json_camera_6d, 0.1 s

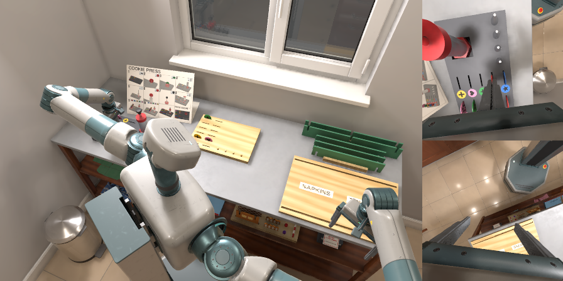R 460 327 1002, 4 64 77, -60 -60 53, 128. L -524 -56 1710, 2 63 77, -36 72 -58, 1. Base. Camera 1330, -4 -64 -77
{"right": {"position": [0.460, 0.327, 1.002], "rotation": [-0.796, 0.483, -0.364, -0.604, -0.595, 0.530], "gripper": 0.128}, "left": {"position": [-0.524, -0.056, 1.710], "rotation": [0.931, 0.269, -0.247, -0.365, 0.725, -0.585], "gripper": 0.001}, "base": [0.000, 0.000, 0.000]}

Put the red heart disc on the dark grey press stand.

{"right": {"position": [0.460, 0.328, 1.002], "rotation": [-0.796, 0.483, -0.364, -0.604, -0.595, 0.530], "gripper": 0.128}, "left": {"position": [-0.523, -0.055, 1.711], "rotation": [0.931, 0.267, -0.250, -0.365, 0.724, -0.585], "gripper": 0.000}, "base": [0.000, 0.000, 0.000]}
